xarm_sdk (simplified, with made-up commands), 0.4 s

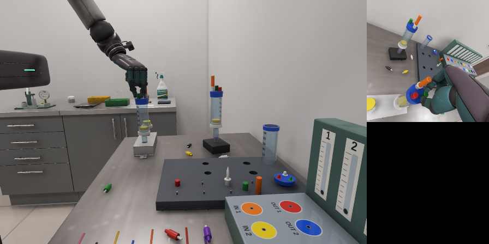R 307 347 220, 4 0 -100, 96 -29 4, 1, tips 15 34 124, 16 57 126, 7 44 67, -10 41 59, -21 40 54. Base. Camera 594 -337 290, -19 95 -23, 98 19 -3
arm.set_servo_cartesian([307.0, 347.4, 219.9, 177.8, -0.5, 73.0])
arm.set_gripper_position(10)
arm.move_thumb(15.1, 34.4, 124.5)
arm.move_index(15.9, 57.3, 125.6)
arm.move_middle(6.6, 43.7, 66.6)
arm.move_ring(-10.3, 41.2, 59.0)
arm.move_little(-21.3, 40.3, 53.9)
base.move(0.0, 0.0, 0.0)

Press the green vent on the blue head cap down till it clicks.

arm.set_servo_cartesian([307.0, 347.4, 219.5, 177.8, -0.5, 72.9])
arm.set_gripper_position(91)
arm.move_thumb(14.9, 27.3, 124.6)
arm.move_index(14.8, 64.9, 125.8)
arm.move_middle(6.6, 43.7, 67.5)
arm.move_ring(-9.7, 40.8, 59.5)
arm.move_little(-21.0, 40.2, 54.9)
